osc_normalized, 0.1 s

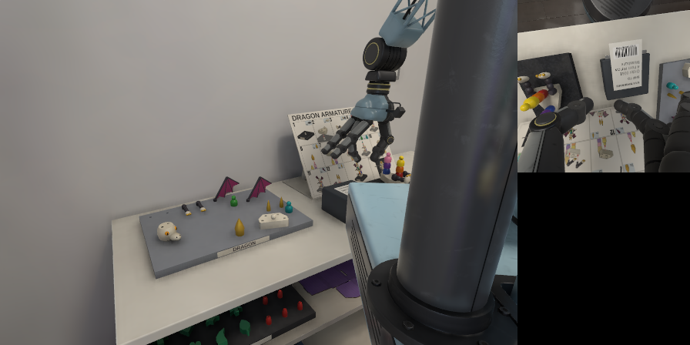R 620 123 162, -4 9 -100, -44 90 9, 35, tips 0 -30 176, 30 125 157, 0 28 178, -30 121 160. Camera -233 291 409, 93 17 -34, 17 -98 -4

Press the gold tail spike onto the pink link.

[-0.104, 0.108, -0.018, -0.002, -0.004, -0.011, 0.53, 0.000, 0.000, 0.000, 0.000, 0.000, 0.000, 0.000, 0.000, 0.000, 0.000, -0.006, 0.005]
